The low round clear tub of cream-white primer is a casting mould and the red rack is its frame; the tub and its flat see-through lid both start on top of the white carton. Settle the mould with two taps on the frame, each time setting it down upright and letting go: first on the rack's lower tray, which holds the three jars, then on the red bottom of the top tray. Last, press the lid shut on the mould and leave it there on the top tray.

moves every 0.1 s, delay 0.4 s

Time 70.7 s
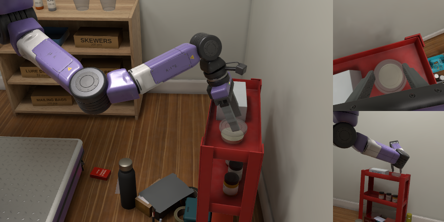C534 R552668483540591490475500403062e445626465

hold
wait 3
R499500500
R499502501
R500504501
R500504500
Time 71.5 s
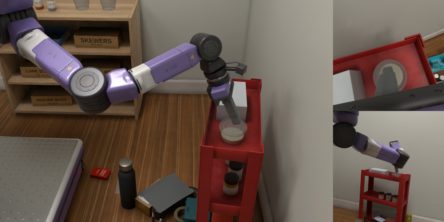C534 R552668483540591490475500403000e445626465

R499504500
R499505500
R500506500
R500509500500500500500
R500511500
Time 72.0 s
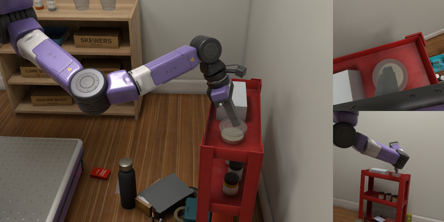C534 R552671483540591490475500403000e445627465

R499513500
R499514500
R500514500
R500510500
R500502500
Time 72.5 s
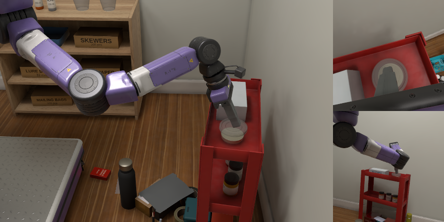C534 R552671483541590490475500403000e444628465

R500496500
R500490500
R500488501
hold
R499497500
hold
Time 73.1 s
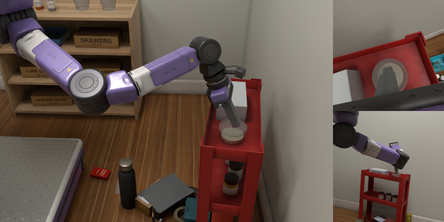C534 R552671483541591490475500403000e445627465

hold
R498488501500500500540e501499501
R496477501500500500540
R490468503500500500540
R482463504500500500540
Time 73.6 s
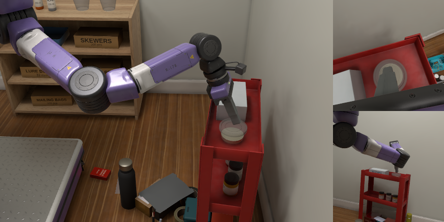C534 R552668483541591490475500403000e445625464

R472462506500500500540
R465465508500500500540e488494486
R464469509500500500529
R466473508
R474479506
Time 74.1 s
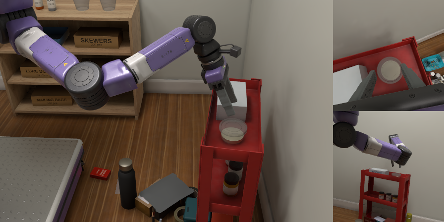C534 R545653485541591490475500403072e444621462

R482486504
R490493502
hold
R500499501
hold
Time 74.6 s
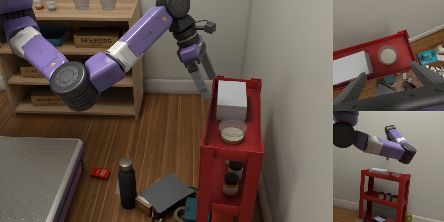C534 R529639489542590489475500403110e438617455

hold
hold
hold
hold
hold
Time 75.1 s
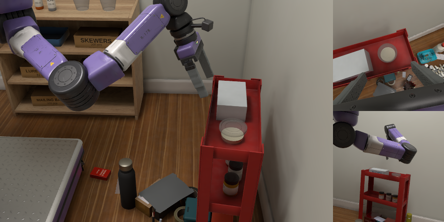C534 R527638489541591490475500403110e437616454

hold
hold
hold
hold
hold
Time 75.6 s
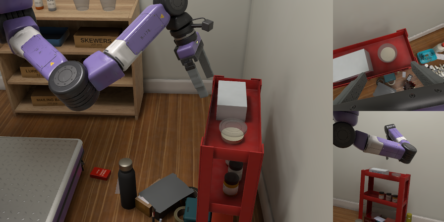C534 R527638489541591490475500403110e437616454

done
